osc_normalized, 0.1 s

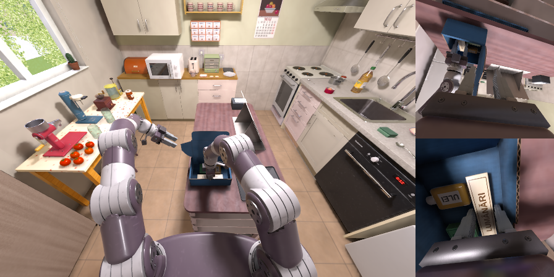R 473 -17 904, -1 0 -100, -100 0 1, 44. L 582 187 1091, 6 -73 -68, 100 8 -1, 40. Base. Camera 27 1 1647, 72 0 -69, -1 -100 0

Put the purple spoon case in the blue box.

[0.000, 0.000, 0.019, 0.000, 0.000, 0.000, 0.07, 0.000, 0.000, 0.000, 0.000, 0.000, 0.000, 0.15, 0.000, 0.000, 0.000]
